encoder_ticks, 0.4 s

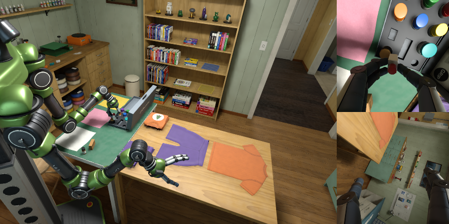R joints 18 12 123 -12 -100 -20, 624 -416 1120, 91 -27 -31, 38 26 89, 126, tips 0 -75 146, 12 74 147, -12 74 147. L joints 33 6 107 34 -92 125, 481 410 906, 0 0 -100, 87 -48 -1, 15, tips 0 16 145, 12 -17 147, -12 -17 146. Torso joints 658. Base. Camera 274 -916 1895, 38 72 -58, 90 -43 6
2251,2182,3446,1906,905,1825,126,0,-75,146,12,74,147,-12,74,147,2428,2112,3270,2440,1007,3473,15,0,16,145,12,-17,147,-12,-17,146,658,0,0,2048

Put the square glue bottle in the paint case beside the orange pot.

2251,2181,3447,1906,905,1825,126,0,-75,146,12,74,147,-12,74,147,2482,2217,3116,2501,921,3281,0,0,9,142,12,-10,144,-12,-10,144,658,0,0,2048
